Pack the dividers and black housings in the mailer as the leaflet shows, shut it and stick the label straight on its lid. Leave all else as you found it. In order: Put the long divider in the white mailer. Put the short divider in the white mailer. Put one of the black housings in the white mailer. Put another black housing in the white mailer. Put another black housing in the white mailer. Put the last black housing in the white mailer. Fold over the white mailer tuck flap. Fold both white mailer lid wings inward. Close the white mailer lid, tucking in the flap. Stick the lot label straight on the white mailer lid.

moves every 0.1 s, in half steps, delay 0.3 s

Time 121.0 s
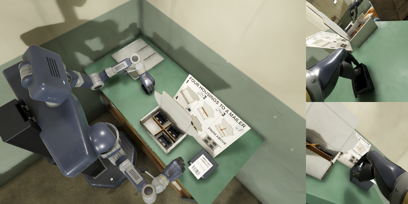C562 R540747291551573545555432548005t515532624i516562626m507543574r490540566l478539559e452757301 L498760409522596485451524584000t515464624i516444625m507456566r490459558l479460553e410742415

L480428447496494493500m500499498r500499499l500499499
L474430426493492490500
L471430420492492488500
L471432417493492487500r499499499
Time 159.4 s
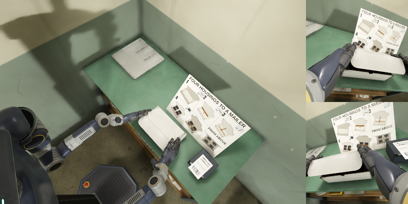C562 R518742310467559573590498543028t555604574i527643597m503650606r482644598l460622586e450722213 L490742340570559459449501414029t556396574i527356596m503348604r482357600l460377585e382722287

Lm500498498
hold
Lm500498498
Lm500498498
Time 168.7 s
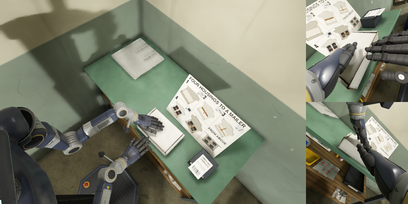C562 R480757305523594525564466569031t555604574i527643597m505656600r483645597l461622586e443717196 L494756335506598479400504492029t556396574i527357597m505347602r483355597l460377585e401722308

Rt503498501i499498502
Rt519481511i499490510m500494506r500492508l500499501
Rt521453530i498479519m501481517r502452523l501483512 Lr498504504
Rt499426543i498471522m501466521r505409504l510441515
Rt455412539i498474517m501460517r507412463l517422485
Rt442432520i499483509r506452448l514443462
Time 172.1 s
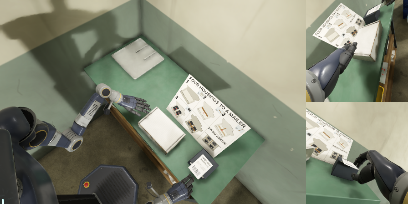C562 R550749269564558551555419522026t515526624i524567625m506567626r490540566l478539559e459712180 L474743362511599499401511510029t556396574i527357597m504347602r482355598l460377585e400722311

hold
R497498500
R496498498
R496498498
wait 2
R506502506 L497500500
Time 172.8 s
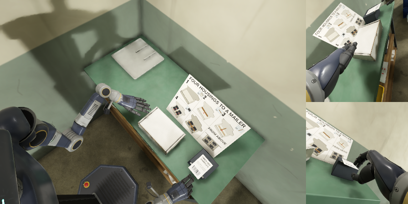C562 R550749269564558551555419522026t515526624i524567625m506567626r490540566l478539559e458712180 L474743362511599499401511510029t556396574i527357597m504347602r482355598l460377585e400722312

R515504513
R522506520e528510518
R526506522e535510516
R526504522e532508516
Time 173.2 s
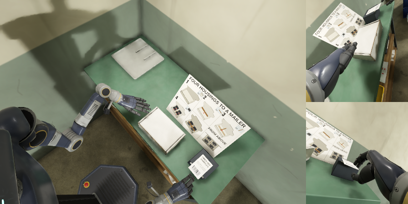C562 R552749270564558551555419522026t515526624i524567625m506567626r490540566l478539559e459713182 L474743362511599499401511510029t556396574i527357597m504347602r482355598l460377585e400722312

R524500519e528506515
R518498513e522504512
R511498509e515504510
R506498506
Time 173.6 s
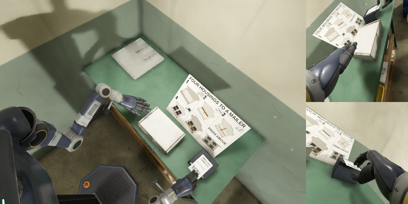C562 R558750275564558551555419522026t515526624i524567625m506567626r490540566l478539559e467715185 L474743362511599499401511510029t556396574i527357597m504347602r482355598l460377585e400722311

hold
hold
hold
Rt500504500i500496500m500494499
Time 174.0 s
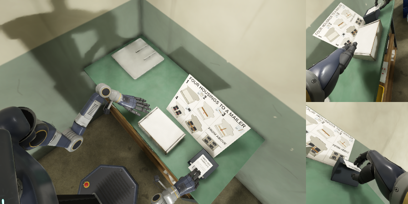C562 R560750277564558551555419522026t515526624i524567625m506567626r490540566l478539559e469716187 L474743362511599499401511510029t556396574i527357597m504347602r482355598l460377585e400722311

hold
Rt500504500i500496500m500495500
Rt500503500i500496500m500496500
Rt500503500i500496500m500496500
Rt500503500i500496500m500495500
Rt500504500i500496500m500496500
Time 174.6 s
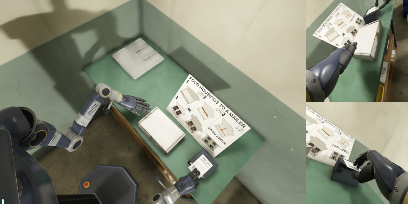C562 R560750277564558551555419522017t515530624i524563625m506561625r490540566l478539559e469716187 L474743362511599499401511510029t556396574i527357597m504347602r482355598l460377585e400722311

Rt500504500i500496500m500501500
R497500500t500504500i500496500
Rt500504500i500495500
Rt500504500i500495500
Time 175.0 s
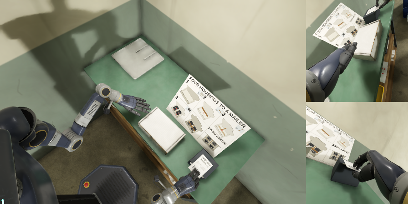C562 R560750276564557551555419522009t515534624i524558625m507558626r490540566l478539559e469716187 L474743362511599499401511510029t556396574i527357597m504347602r482355598l460377585e400722311

Rt500504500i500501500
Rt500501500i499498500m500499500
Rt500505498i499496498m500497499r500500499
Rt501508497i499493497m500496498r500500497l501500497
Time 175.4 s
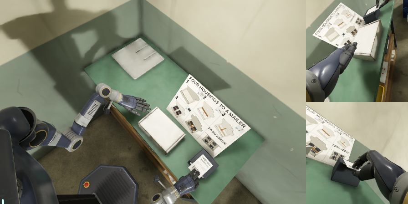C562 R560750276564557551555419522005t515537625i524554626m507559625r490540566l478539559e469715187 L474743362511599499401511510029t556396574i527357597m504347602r482355598l460377585e400722311

Ri499494498
Rr500500497
Rt500506498i498494498m499496499r500500497l501501498
Rl501501498
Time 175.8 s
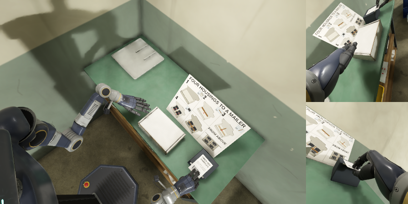C562 R560750277564557551554419522002t515539624i524554625m507558625r490540564l479539558e469716187 L474743362511599499401511510029t556396574i527357597m504347602r482355598l460377585e400722311

Rr500500497l500501498
Rl500500498
R499498499r500501497l500500498
R499490499l500501498
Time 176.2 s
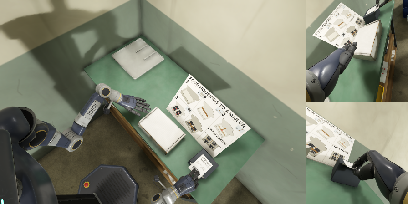C562 R560750277565557551554419522001t515539624i524554626m506558625r490540561l479540555e469716187 L474743362511599499401511510029t556396574i527357597m504347602r482355598l460377585e400722311

R499480499500500500500
R497470497r500501499l500501499
R496460498 L497498497
R496454498
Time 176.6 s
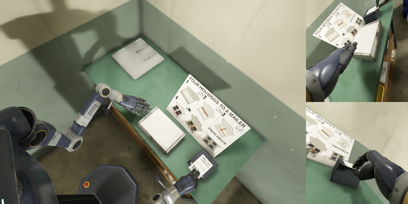C562 R560748277564557551555419522000t515541623i523553625m506556625r490541557l479541552e468715186 L474743362511599499401511510029t556396574i527357597m504347602r482355598l460377585e400722311

R496450498t500502500i500498500m500500499r499502499
R497446500r499501500
R493448515500502500500i500498499r500500501l500500501
R482454536500504500500i499497499m500499500
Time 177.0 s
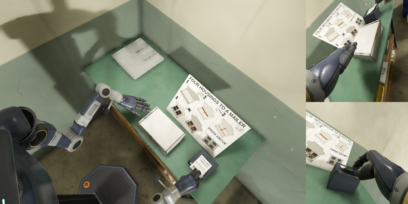C562 R560740276565557551554419522000t515541623i523552625m506556624r490542557l478541552e464715185 L474743362511599499401511510029t556396574i527357597m504347602r482355598l460377585e400722311

R472462557500504500500t500503499m500498500r500500501
R465476577499504501500
R461488587497506503500
R461494587497508503500t501504499
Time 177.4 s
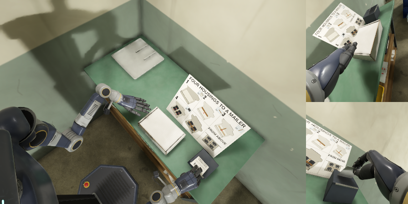C562 R557729282565557549555419521000t515541624i523551625m506556624r490542558l478541552e457719195 L474743362511599499401511510029t556396574i527357597m504347602r482355598l460377585e400722311

R461496587500506503500t501505499i500497499
R459496588500506503500t501504499
R458494587497506503500
R458492587497506503500t500505498
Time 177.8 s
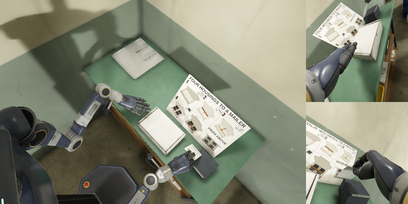C562 R549727301566559546558421519000t515540624i523551625m506556624r490542558l478541553e459722208 L474743362511599499401511510029t556396574i527357597m504347602r482355598l460377585e400722311

R453492584t500506498i499496499r500500499
R446490576500496500500m500498499r500501499l501500499
R436486566501488499500
R426482553503478494500t501507498m500497499r500501499l500500499
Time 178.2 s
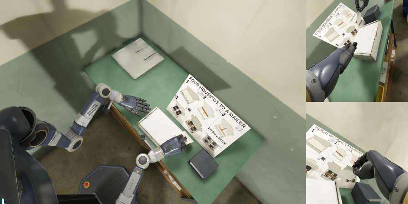C562 R540726321567561542560422517000t515541624i524551625m506556624r490542558l478541553e462723223 L474743362511599499401511510029t556396574i527357597m504347602r482355598l460377585e400722311

R431484541503476494500i499496498
R443488530503478494500
R463490519502486496500
hold
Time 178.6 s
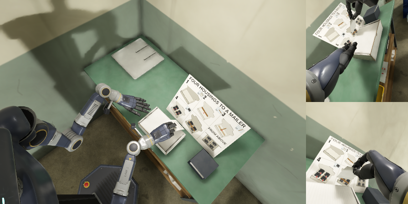C562 R525723335564559550556420523000t515541624i524551626m506555624r490543557l478541552e462723226 L473743362511599499401511510029t556396574i527357597m504347602r482355598l460377585e400722311

R497498500
hold
hold
hold
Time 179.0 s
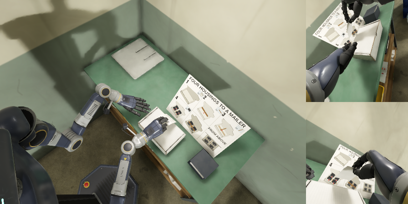C562 R519721339561557555552419527000t515541624i524551625m506555625r490543556l478541551e462723226 L473743362511599499401511510029t556396574i527357597m504347602r482355598l460377585e400722311

hold
R500498497
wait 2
R497508494503500503500
R493520490504502504500
R489530488507504504500
R488536487507506504500
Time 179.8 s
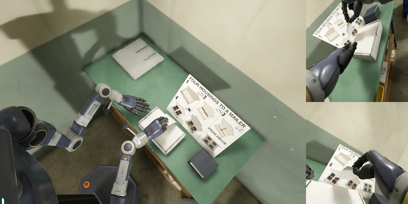C562 R519722339560557556553419526000t515541624i524551625m506555625r490543556l478541551e462723225 L473743362511599499401511510029t556396574i527357597m504347602r482355598l460377585e400722311

R488536487504504504500
R489532488
R490530490
R490530490
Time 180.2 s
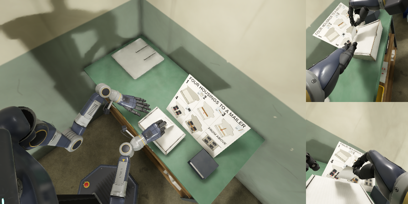C562 R516729336560557556556420521000t515541624i524551625m506555625r490543556l478541551e462723223 L473743362511599499401511510029t556396574i527357597m504347602r482355598l460377585e400722311

R489528488
R488526487 L503500497500502500500
R486524488 L519508491500514497500
R486522488 L537516484500526497500
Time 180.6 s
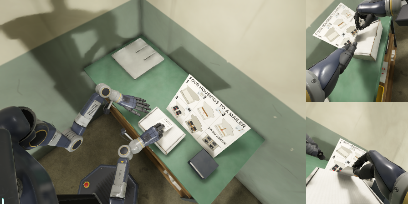C562 R514736334560557556556420521000t515541624i524551625m506555625r490543556l478541551e462723221 L473743362511599499401511510029t556396574i527357597m504347602r482355598l460377585e400722311

R489522488 L550522480500532497500
R490520490 L554524479500534497500
R490518490i498495498r500500499 L556524477499536496500
R489518488 L551522479497534497500
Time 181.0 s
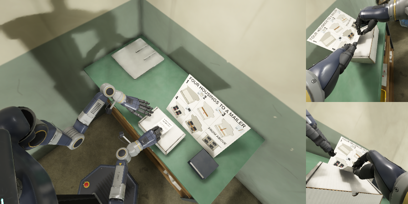C562 R511742332560557556556420521000t515541624i524551625m506555625r490543556l478541551e463723220 L481746359512599497404512526029t556396574i527357597m504347602r482355598l460377585e403721316

R493514490 L531514487499522499500
R496510493 L513506493
R496504496 L502516496501502499500
L499528496
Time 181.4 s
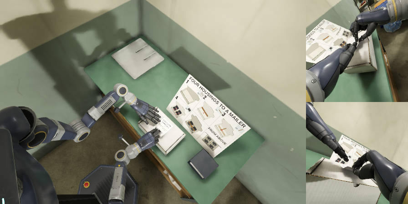C562 R510746330560557556556420521000t515541624i524551625m506555625r490543556l478541551e463723218 L491751355512599493413514547029t556396574i527357597m504347602r482355598l460377585e409717323

L499532499
L499528499
L499526499
L499524499
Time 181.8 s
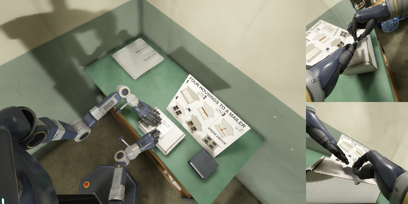C562 R509746330560557556556420521000t515541624i524551625m506555625r490543556l478541551e463723218 L492757355512599493414514548029t556396574i527357597m504347602r482355598l460377585e409718323

L499522499m500501501
L497520497r500503503
Rt502508497 L497516497m499504505
Li499502503r500503503
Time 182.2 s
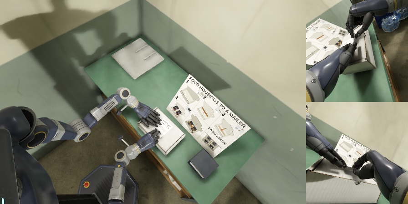C562 R509747330560557556557420521000t515540624i524550625m506555624r490543556l478541551e463723219 L492761355514599492414516548032t556396574i527355595m505343598r483354596l460377585e409718322

Li499503503m499505506r500503502
Lm499506507
Rt501506498i499497499m500499500 Li499503503m499507508r499503503
Rt500502500i500499500 Li499503504r500505506
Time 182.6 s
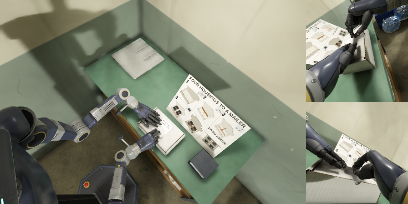C562 R509747330560557556557420521000t515540624i524550625m506555624r490543556l478541551e463723219 L492761355516598492414518548032t556396574i527355595m505343597r483353595l460377585e409718322

Rt500499500i500501500m500501500 L497512497r500506506
Rt500498500i500502500m500502500 Li499504504m499507508r500505506
Rt500497500i500504500m500504500 Lm499507509r499503504
Rt500496500i500505500m500505500 Li499504504m499508509r500505506
Rt501493499i500510500m500506500r500498504l500499501 Lm499509510r500503504
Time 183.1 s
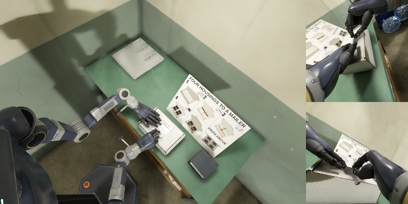C562 R509746330560557556556420521000t514539625i524551625m506556625r490543556l478541551e463723219 L492761355516598492414518548031t556396574i527356596m505344598r482355596l460377585e409718322

Rt501493499m500503500r500499504l501498505 Li499504505m499510511r500503504
Rt502495499r500498507l501499504 Li499504505m499510511
Rt502497500 Lm499511511
Rm500501500r500501503l500500502 Lm499511512r500503504
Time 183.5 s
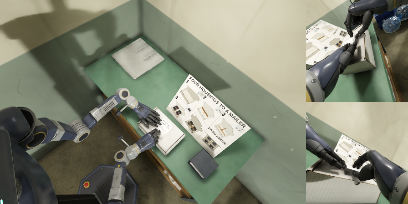C562 R509746330560557556556420521014t514532624i524559625m506562625r490542558l478541552e463723219 L492761355517598492415519548031t556396574i527357596m505344599r482355597l460377585e409718322

Rt502499500r500500502 Lr500503504
Rt503500500r500500502l500500502 Li499503503m499511512r500502502
R497496500t503501500l500500502 Lm499512512
R499492499
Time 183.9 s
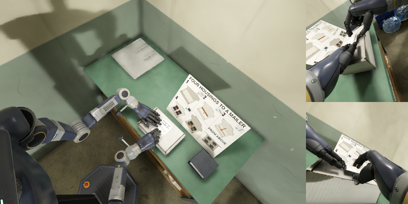C562 R510746330560557556556420521019t514528624i524562625m506563625r490541564l478540556e463723219 L493761355517598492415519548030t556396574i527357597m505345600r482355598l460377585e409718322

R492494494t502502500r500499501 Lr500503503
R485496487l501500501 Lm498513513
R479496484t501503500 Li499502503m498513513
R478496482
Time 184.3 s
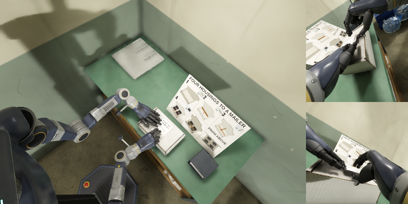C562 R510746330560557556556420521020t516528624i524562625m506563625r490541565l478540559e463723218 L493761355517598492415519548030t556396574i527357597m505345600r482355598l460377585e409718322

R482498484t500503500l500499500 Li499502502m496513513
R486498488 Li499501502
R492496491t498503499 Lm494514513r498502502
R496498493 Lm493514514
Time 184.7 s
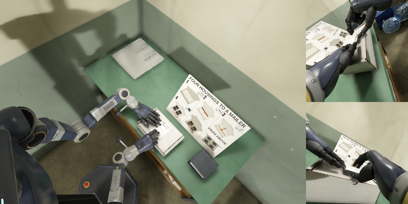C562 R506745327560557556556420521019t517529625i524562625m506563625r490540566l479540559e463723215 L492761355518598491415520549030t556396574i527357598m508345600r483355598l460377585e409718322

Rt498500499 Li500501501
Rt499499500 Lm493514514
Lm493515514r500502502
hold
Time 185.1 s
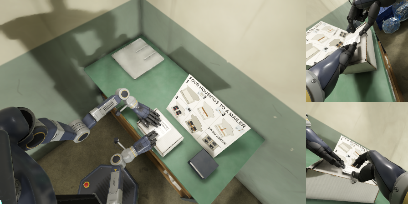C562 R505745325560557556556420521016t516532624i524562625m506563625r490540566l479539559e463723214 L492761354517598492415519549030t556396574i526357598m506346601r482356598l460377585e409718322

R501502501 Li501501501m492515514
R503502503 Lm492516514
Li501501500m492516515
hold
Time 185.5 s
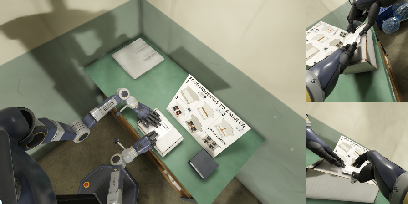C562 R505745326560557556556420521017t515531624i524562625m506563625r490540566l479539559e463723214 L492761354518598491415520549030t556396574i526357597m506346601r482356598l460377585e409718322

Lm492516515
Li501502502r501502502
Li501503503m492517515
R496498496 Li500503503m491517516r501502503
